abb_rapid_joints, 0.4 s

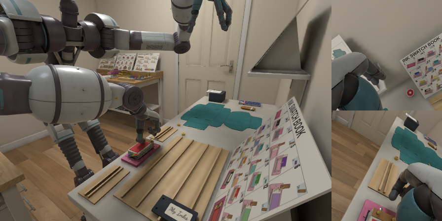R joints 98 43 -102 120 73 -42 -7, 508 14 49, -1 -3 -100, 9 100 -3, 31, tips 23 24 140, 23 96 140, 9 54 92. L joints 102 53 -46 118 68 -105 51, 659 240 495, 0 0 -100, -100 0 0, 119, tips 22 14 152, 30 -130 154, 6 -130 154. Torso joints 484. Base. Camera 905 -455 412, -51 78 -36, 84 54 -2
T_ROB_R: MoveAbsJ [97.5,43.1,-101.8,119.9,73.4,-41.7,-6.8], vmax, fine, tool0;
T_ROB_R: g_MoveTo 31.0;
T_ROB_R: Set_thumb [23.4,23.6,140.4];
T_ROB_R: Set_index [23.2,95.8,140.4];
T_ROB_R: Set_middle [8.5,54.1,92.5];
T_ROB_L: MoveAbsJ [102.3,52.6,-45.7,117.6,67.7,-104.9,51.3], vmax, fine, tool0;
T_ROB_L: g_MoveTo 119.0;
T_ROB_L: Set_thumb [21.5,13.6,151.9];
T_ROB_L: Set_index [29.9,-129.7,153.6];
T_ROB_L: Set_middle [5.8,-130.2,154.5];
Set_torso [483.7];
Set_base [0.0,0.0,0.0];

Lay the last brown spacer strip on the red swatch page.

T_ROB_R: MoveAbsJ [97.6,43.4,-101.6,120.2,73.8,-41.6,-7.1], vmax, fine, tool0;
T_ROB_R: g_MoveTo 40.6;
T_ROB_R: Set_thumb [20.7,13.5,142.3];
T_ROB_R: Set_index [23.1,95.7,140.5];
T_ROB_R: Set_middle [8.6,54.1,92.6];
T_ROB_L: MoveAbsJ [102.4,52.5,-45.7,117.5,67.7,-105.0,51.3], vmax, fine, tool0;
Set_base [0.1,0.1,0.0];
